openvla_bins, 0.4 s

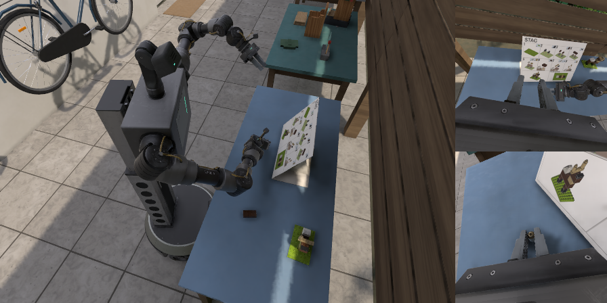R 222 -68 1515, 43 -16 89, 85 42 -33, 14. L 185 -454 1351, 71 67 20, -49 69 -54, 30. Base. Camera 1170, 0 -62 -79

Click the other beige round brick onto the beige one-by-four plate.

128 116 113 128 128 128 19 128 128 128 128 128 128 69 128 128 128
